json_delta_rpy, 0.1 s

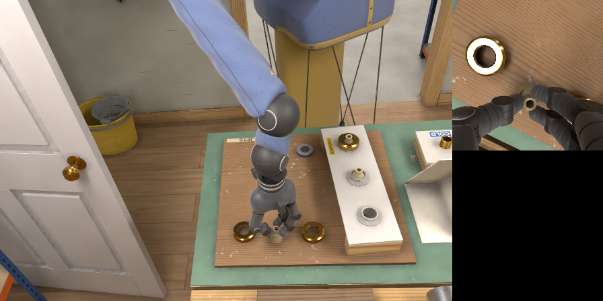R 750 -634 944, -1 0 -100, 0 100 0, 6, tips 0 -16 176, 15 13 178, -15 13 178. Base. Camera 1328 -889 1880, -68 19 -71, 39 91 -13

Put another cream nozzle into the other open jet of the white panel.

{"arm": {"grip": 0.00}}
